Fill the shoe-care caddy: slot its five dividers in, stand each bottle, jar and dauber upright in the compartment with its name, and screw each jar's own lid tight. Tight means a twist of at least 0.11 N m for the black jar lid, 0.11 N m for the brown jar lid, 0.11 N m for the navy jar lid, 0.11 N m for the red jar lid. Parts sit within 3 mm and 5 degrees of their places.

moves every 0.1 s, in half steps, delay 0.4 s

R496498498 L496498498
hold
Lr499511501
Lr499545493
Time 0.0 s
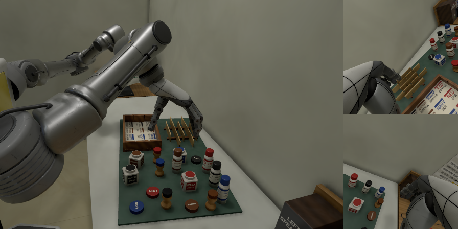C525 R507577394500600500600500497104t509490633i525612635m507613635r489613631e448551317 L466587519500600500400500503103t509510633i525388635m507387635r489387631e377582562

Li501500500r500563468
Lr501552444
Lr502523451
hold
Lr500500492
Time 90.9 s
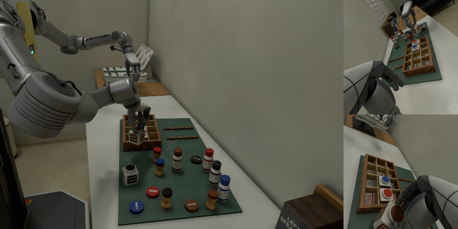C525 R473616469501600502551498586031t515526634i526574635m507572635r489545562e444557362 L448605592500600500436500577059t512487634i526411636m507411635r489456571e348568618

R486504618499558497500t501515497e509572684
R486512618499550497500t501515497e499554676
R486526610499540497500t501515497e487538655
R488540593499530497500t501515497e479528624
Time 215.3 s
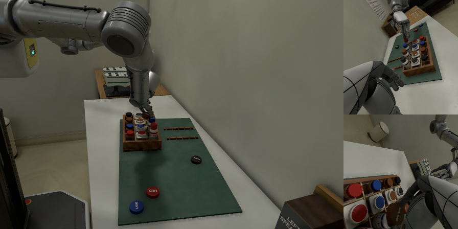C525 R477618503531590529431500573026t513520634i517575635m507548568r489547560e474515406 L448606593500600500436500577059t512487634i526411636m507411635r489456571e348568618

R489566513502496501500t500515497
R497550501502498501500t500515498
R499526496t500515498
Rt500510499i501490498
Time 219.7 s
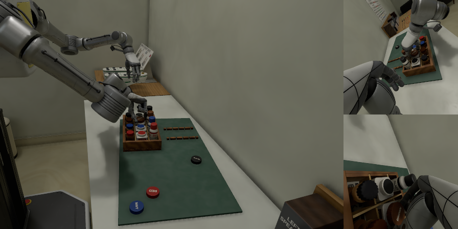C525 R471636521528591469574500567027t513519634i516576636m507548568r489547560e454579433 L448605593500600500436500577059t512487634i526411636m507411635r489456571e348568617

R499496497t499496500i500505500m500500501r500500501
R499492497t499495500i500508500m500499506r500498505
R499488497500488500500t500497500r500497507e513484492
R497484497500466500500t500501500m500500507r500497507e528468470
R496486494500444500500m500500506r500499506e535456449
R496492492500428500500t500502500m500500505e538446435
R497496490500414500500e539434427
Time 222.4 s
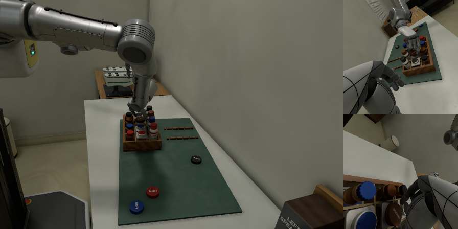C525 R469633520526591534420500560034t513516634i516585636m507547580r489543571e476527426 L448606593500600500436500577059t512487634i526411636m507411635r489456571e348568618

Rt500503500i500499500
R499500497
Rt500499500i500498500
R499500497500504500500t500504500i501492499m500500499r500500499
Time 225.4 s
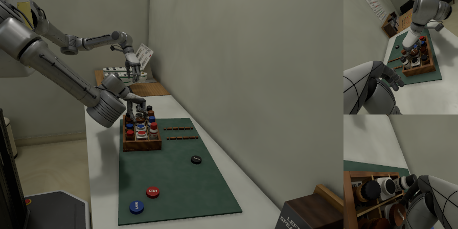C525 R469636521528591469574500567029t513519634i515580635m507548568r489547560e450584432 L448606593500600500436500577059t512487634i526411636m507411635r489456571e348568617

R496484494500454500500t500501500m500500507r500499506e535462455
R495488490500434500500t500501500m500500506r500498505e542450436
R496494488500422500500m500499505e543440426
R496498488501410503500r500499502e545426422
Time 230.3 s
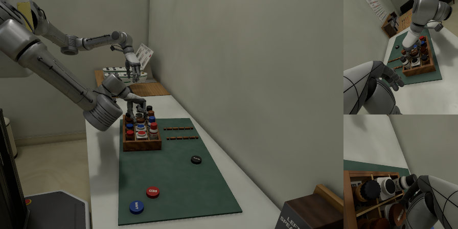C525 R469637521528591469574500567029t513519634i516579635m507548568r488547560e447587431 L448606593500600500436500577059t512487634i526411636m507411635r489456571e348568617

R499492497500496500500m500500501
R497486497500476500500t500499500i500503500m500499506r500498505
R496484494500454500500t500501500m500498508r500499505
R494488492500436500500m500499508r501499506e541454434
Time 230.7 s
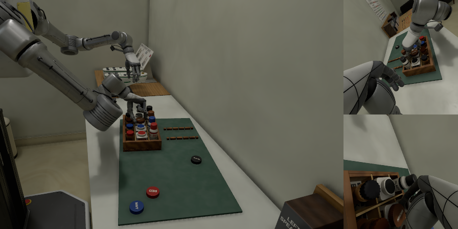C525 R469636521528591469574500567032t513517634i516581635m507548568r488547560e447587431 L448606593500600500436500577059t512487634i526411636m507411635r489456571e348568618

R495494490502422501500t500501500m500500506r501499506e546440425
R496498488502408501500e552424419
R496500488501400503500m499500502r500499504e556406427
R498498487501394503500e561384448
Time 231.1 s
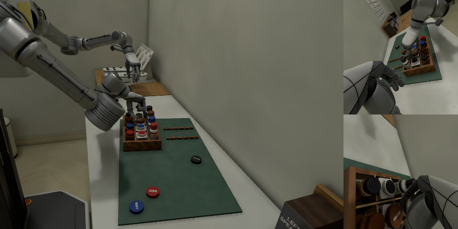C525 R469634521536590477552500585034t513515634i516585635m507547576r489545565e452582423 L448605593500600500436500577059t512487634i526411636m507411635r489456571e348568617

R500496487501394503500m500500501e566360483
R502496488501402504500
R506496489501414504500
R508496490501426504500
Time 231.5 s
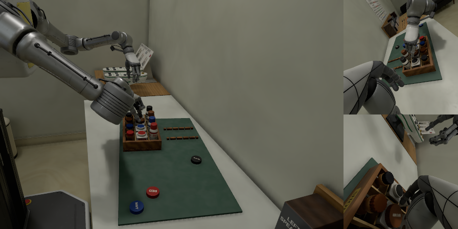C525 R469634520543590505486501599034t513516634i516585635m506547579r489544571e464564410 L448605593500600500436500577059t512487634i526411636m507411635r489456571e348568617

R507494492501440504500
R506494494499464502500
R502496494
hold
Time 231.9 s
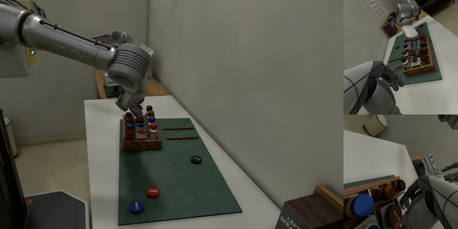C525 R469634520532590530430501572034t513516634i516585635m507547580r489544572e474535418 L448606593500600500436500577059t512487634i526411636m507411635r489456571e348568617

hold
hold
hold
R498506499t500502500i500497500
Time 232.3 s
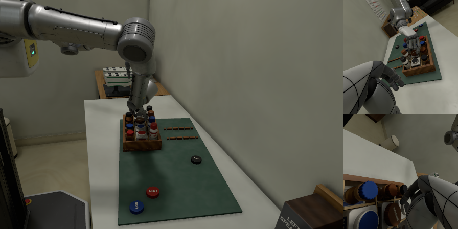C525 R470633519526590534420500560034t513516634i516585635m507547580r489544572e476526426 L448606593500600500436500577059t512487634i526411636m507411635r489456571e348568617

R497514497t501504500i500495500
R497514497
R497508497t500503500i500495500
R499504497t500503500i500501500
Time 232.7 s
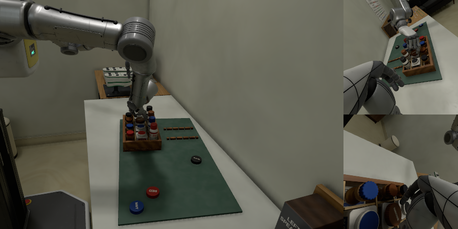C525 R470634519526590534420500560033t513516634i516584635m507547580r489544572e476526427 L448606593500600500436500577059t512487634i526411636m507411635r489456571e348568618

hold
Rt500502500i501496500
R496500499500502500500t500507499i501489499m500500497r500500497
R494500500500520500500t500512498i501485497
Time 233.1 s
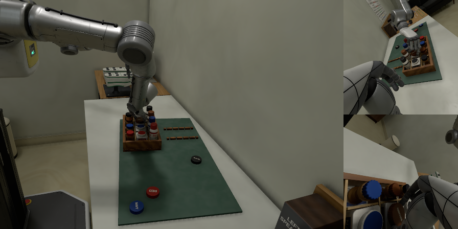C525 R469636519526590534420500560028t514520634i516580635m507547580r489544572e475528427 L448605593500600500436500577059t512487634i526411636m507411635r489456571e348568618

R493502502500542500500t501513498m500500496r500500497
R493502502502560501500t501516497i501487497m500500497r500500497
R494500504502572501500t501517497m500500497r500500497e451648417
R496500505501584498500t501516497i502488498m500500497r500500497
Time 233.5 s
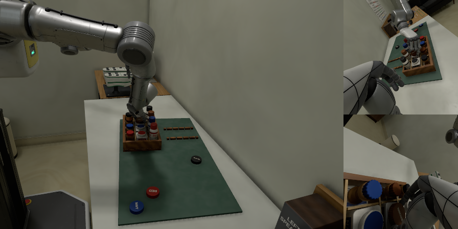C525 R469637519527591532423500564026t514520634i516578635m507547578r489544569e475530425 L448606593500600500436500577059t512487634i526411636m507411635r489456571e348568617

R497500508501594498500t501515497m500500497r500501497
R498498506501598498500t501515497m500500497r500501497
R500500506501598496500t501515498m500500497r500501497e428618540
R500500506501592496500t501515498m500500497r500501497
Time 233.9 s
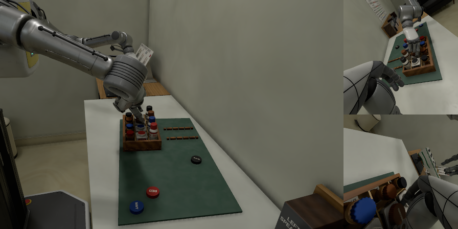C525 R469637520538591515462500592026t514521634i516577635m507547574r489544566e467557409 L448605592500600500436500577059t512487634i526411636m507411635r489456571e348568618

R501500504501582496500t501515497m500501497
R501500503499570497500t501515497r500501499
R501500503499556497500t501515497m500501499e467534563
R500500500499534497500t501515497
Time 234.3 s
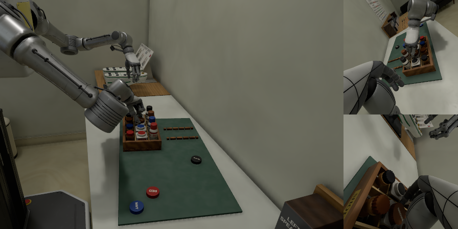C525 R469637520539591488528500596025t514521634i517578635m507547570r489545562e453581415 L448605593500600500436500577059t512487634i526411636m507411635r489456571e348568617

R501500498499514497500t501515497
Rt501515497
Rt501515497
Rt501511498i501490498
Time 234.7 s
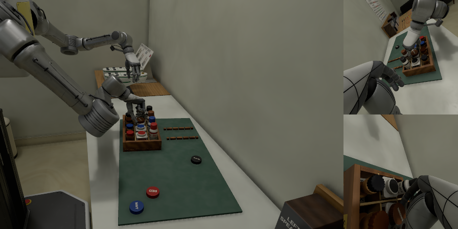C525 R469637521533591475561500579026t514521634i517578635m507548568r489546561e446589424 L448605593500600500436500577059t512487634i526411636m507411635r489456571e348568617

Rt500504500i500496500
R499498497t500499500i500501500
hold
Ri500501500
Rt500499500i500501500
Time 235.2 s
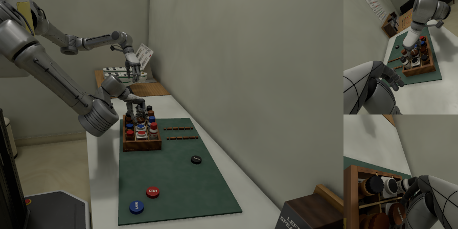C525 R469637521533591474563499577027t514521634i516578635m507548568r489546561e445590426 L448605593500600500436500577059t512487634i526411636m507411635r489456571e348568617

Rt499497500i500503500
R501496498t499495500i500505500
R499492497500496500500t500497500
R498486495500478500500m500499503r500499503
R496484494500458500500t500501500m500499506r500499506
R496488492500440500500m500500506r500497507
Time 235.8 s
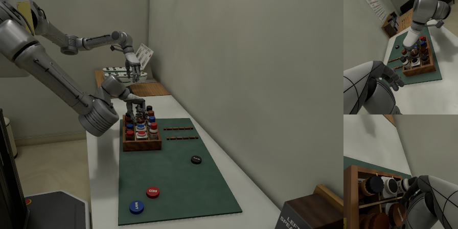C525 R469637521533591473563500577033t513517634i516583635m507548568r489546561e445590426 L448606593500600500436500577059t512487634i526411636m507411635r489456571e348568617

R497494490500428500500m500500507r500499506e549440435
R498498489502418501500m500500506r500499504e556420433
R498500489501408503500m500499505r500500503
R498498489501402504500
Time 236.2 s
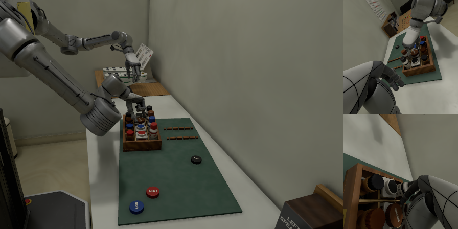C525 R469634520539590482541500591034t513516634i516585635m507547573r489544566e450585419 L448605593500600500436500577059t512487634i526411636m507411635r489456571e348568617

R500498489501402504500
R502496488501410503500
R505496491501422503500
R507496492501434504500
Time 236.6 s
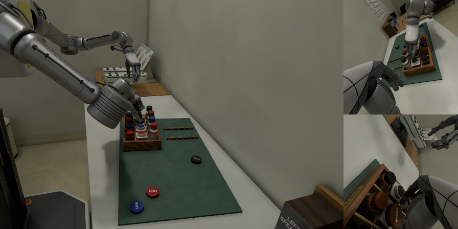C525 R469635520543590508479501598033t513516634i516585635m507547580r489543571e462566408 L448605593500600500436500577059t512487634i526411636m507411635r489456571e348568617

R507494492499446504500
R507494492499468502500
R502496494497486501500
hold
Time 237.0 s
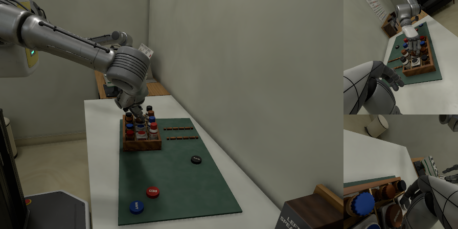C525 R469635520533590529433501575033t513516634i516585635m507547580r489544571e472543413 L448605593500600500436500577059t512487634i526411636m507411635r489456571e348568617

hold
hold
hold
R498506499t501503500i500497500
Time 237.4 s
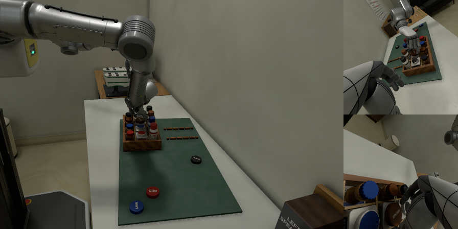C525 R470634519526590534420500560033t513516634i516585635m507547580r489544571e476525428 L448606593500600500436500577059t512487634i526411636m507411635r489456571e348568617

R496512499t501504500i500495500
R497512497i500495500
R497508497t501504500i500495500
Ri500501500
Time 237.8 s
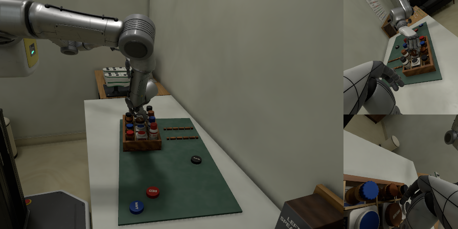C525 R469634519525591534420500560033t513516634i516585635m507547580r489544571e476524429 L448606593500600500436500577059t512487634i526411636m507411635r489456571e348568617

Rt500500499i500499500
Rt500508499i501491499m500500499r500500499
Rt501517497i502481497m500500497r500500497
Rt502523495i503477494m500500496
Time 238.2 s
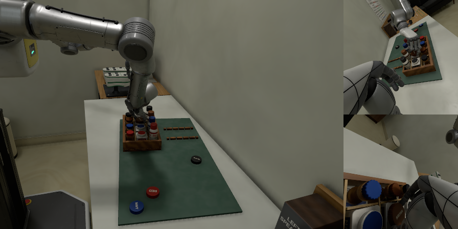C525 R469636519525591534420500560028t514520634i516581635m507547580r489544571e475526430 L448605593500600500436500577059t512487634i526411636m507411635r489456571e348568617

R497500497502504501500t502522495r500500497
R494502500502524501500t502524494i503477494m500500497r500500497
R491502501500548500500t502525494m500500497r500500497
R491502501500564500500t502524495m500500497r500500497e456660391
R496502501500572500500t502525495i502479495m500500497r500501497
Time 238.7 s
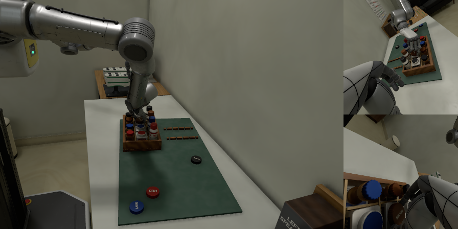C525 R469637519526591534420500560025t514521634i517578635m507547576r489544568e475527429 L448606593500600500436500577059t512487634i526411636m507411635r489456571e348568617

R497502503501578498500t502525495m500500497r500501497
R497502503503582499500t502525494m500500497r500501497
R496502505503586497500t502525494i503478494m500501497r500501498
R498500506501584496500t502525494e427610533
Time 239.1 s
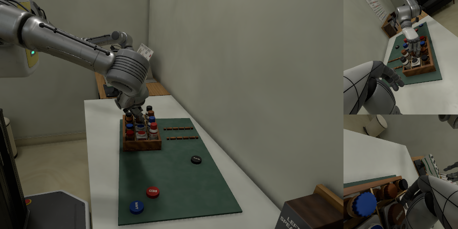C525 R469637520535591523445500583026t514520634i517577635m507547573r489544564e471545414 L448605592500600500436500577059t512487634i526411636m507411635r489456571e348568617

R499500504501566498500t502524494m500501498r500502499
R497500501501544498500t502524494m500501499
R497500501501534496500t502524494
R499500502501530498500t502525494
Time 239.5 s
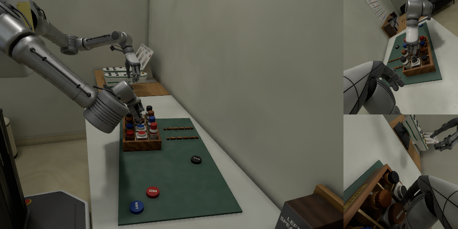C525 R469637520541591497506500600025t514521634i516578635m507548569r489545561e453580410 L448605593500600500436500577059t512487634i526411636m507411635r489456571e348568617

R499500502501530498500t502524494
R499500502501530498500t502524494
R500500500501532498500t502525494
R500500500500530500500t502525494e484516533
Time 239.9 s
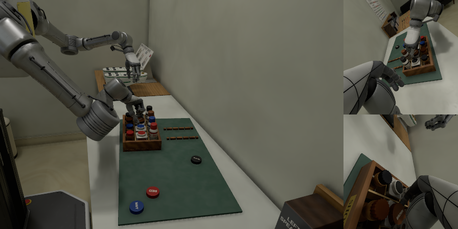C525 R469637520539591486533500595026t514521634i516578635m507548568r489547560e447588415 L448606593500600500436500577059t512487634i526411636m507411635r489456571e348568617

R501500498498520499500t502525494
Rt502526494
Rt502526494
Rt502526494
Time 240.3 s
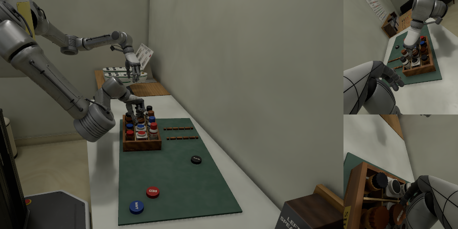C525 R469637521536591479551499586026t514521634i517577635m507548568r489547560e443592421 L448605593500600500436500577059t512487634i526411636m507411635r489456571e348568617

R502500494498500499500t502526494
R502498494498488499500t502526494
R500496494500474500500t502525494
R498496495500468500500t502525494
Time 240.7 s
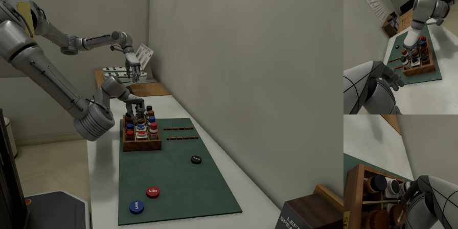C525 R469637521536591478554500584026t514521634i517577635m507548568r489547560e442592422 L448606593500600500436500577059t512487634i526411636m507411635r489456571e348568617

R496496499500470500500t503525494
R496498499500482500500t502525494
Rt502522495i503482496
R498500499t501514497i501489498
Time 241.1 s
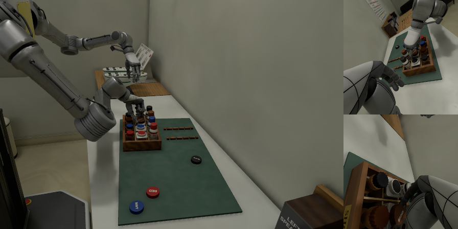C525 R469637520539591483540500591026t514521634i516577635m507548568r489547560e445590418 L448606592500600500436500577059t512487634i526411636m507411635r489456571e348568617

Rt501512498i501491499
Rt501513498i501490498
Rt501515497i502487497
Rt501519496i502483496
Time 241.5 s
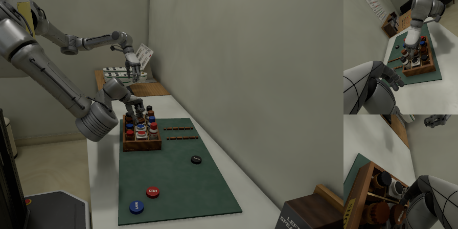C525 R469637521540591486533500594026t514521634i517578635m507548568r489547560e446588416 L448605593500600500436500577059t512487634i526411636m507411635r489456571e348568617

R499496497500502500500t502521496i502481496
R497494497500504500500t502523495i502479495
R495494496500506500500t502524494i503477494
R495496496t501520495i502480495
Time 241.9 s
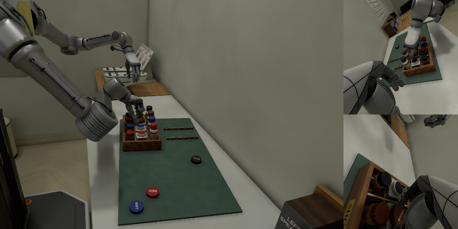C525 R469637521540591486533500594026t514522634i517578635m507548568r489547560e446588416 L448606593500600500436500577059t512487634i526411636m507411635r489456571e348568617

R497500497t501512498i502487498
R499502497t501511498i501488498
Rt501514497i502486497
Rt501517497i501483497
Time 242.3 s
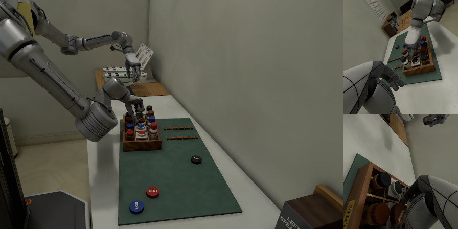C525 R468636521539591485536500593025t514522634i516579635m507548568r489547560e446589417 L448606593500600500436500577059t512487634i526411636m507411635r489456571e348568617

R499500497500502500500t501519496i502481496
Rt502521495i503479495
Rt501514497i502486497
Rt501511498i501490498
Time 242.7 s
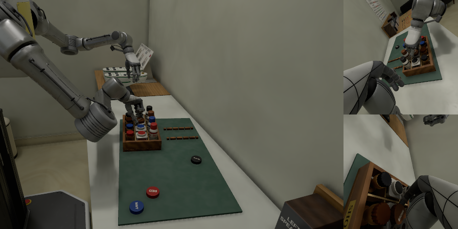C525 R468637520539591485536500593026t514522634i517579635m507548568r489547560e446589417 L448605593500600500436500577059t512487634i526411636m507411635r489456571e348568617

Rt501511498
Rt501512498i501489498
Rt501515497i501486497
Rt501517497i502484497
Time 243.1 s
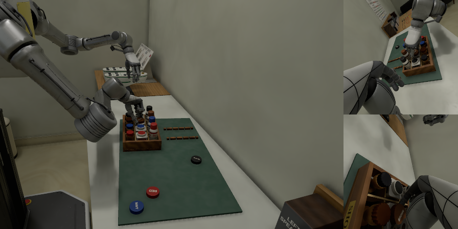C525 R468637520539591485537500593026t514522634i517578636m507548568r489547560e445589417 L448606593500600500436500577059t512487634i526411636m507411635r489456571e348568617

Rt501520496i502482496
Rt502522495i503479495
Rt502524494i503477494
Rt501512498i502488498
R499500496t500499500i499500500
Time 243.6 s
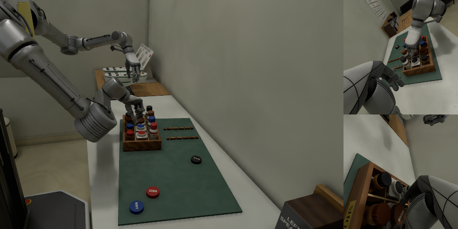C525 R468637520539591485537500593026t514522634i516578635m507548568r489547560e445589417 L448606593500600500436500577059t512487634i526411636m507411635r489456571e348568617

Ri500501500
R499500497
Rt500500499i500501500
Rt500499500i500501500
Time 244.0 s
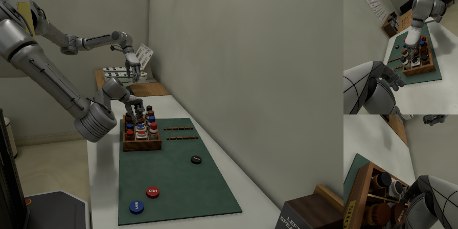C525 R468637520539591485537500593026t514522634i517579635m507548568r489547560e445589417 L448606593500600500436500577059t512487634i526411636m507411635r489456571e348568617

Rt499496500i500505500m500500501
R499496497t499493500i500507500m500499506r500498505
R499484497t499496500i500505500m500498508
R499464496m500499508r500499506e517482500
R500444481m500500506r500499506e524474487
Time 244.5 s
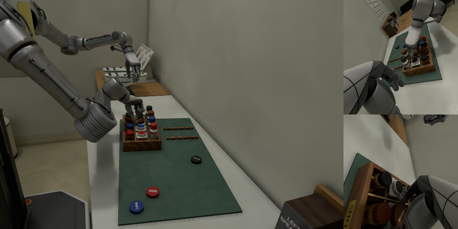C525 R468637520539591484537500593030t513519634i516581635m507548568r489547560e445589417 L448606593500600500436500577059t512487634i526411636m507411635r489456571e348568617

R504432453r500499505e525470460
R506438424m500500502r500499504e518470432
R510454400500502500500m500500501e507470409
R511476387e495470394
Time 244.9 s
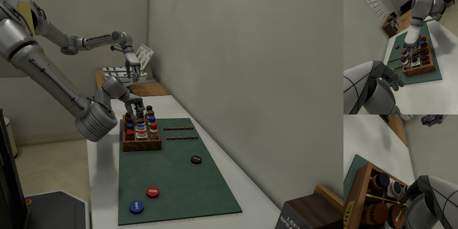C525 R468634520539591485537500593037t513514634i516587635m507547576r489545565e446588417 L448605593500600500436500577059t512487634i526411636m507411635r489456571e348568617

R512490383498504499500e486468389
R513496381
R513498381499504502500
R513500381499504502500
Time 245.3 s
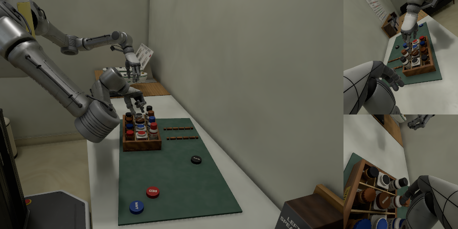C525 R470622504539591485537499593037t513514634i516587635m507547579r489544571e449581398 L448605593500600500436500577059t512487634i526411636m507411635r489456571e348568617

R512500383500506500500m500500501
R512500383e457440400
R512500383498504499500e458430404
R512500383498506499500e455424412
